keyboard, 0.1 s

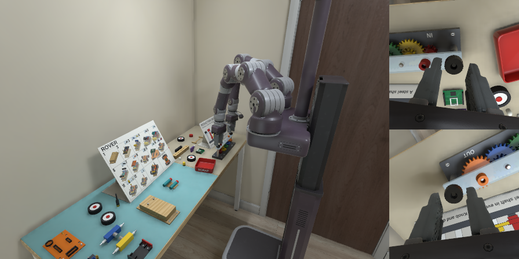R 266 569 1363, 0 100 0, -71 0 -71, 34. L 148 569 1154, 0 100 0, -70 0 -71, 34. Base. Camera 684, 0 38 92, 100 1 0

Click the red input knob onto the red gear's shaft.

R> r1 w1 q2 L> r1 w1 q2
